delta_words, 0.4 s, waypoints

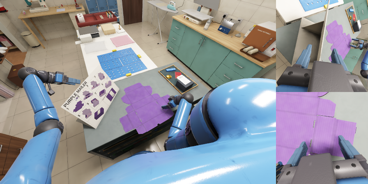R 246 765 451, -37 87 33, 66 0 75, 94. L -426 524 475, 58 71 40, 82 -50 -29, 60. Base. Camera 817, 0 80 60, 100 0 0

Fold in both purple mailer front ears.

R left 3 near 1 tipaway 0 L right 3 up 5 near 2 tipaway 0 B500500500
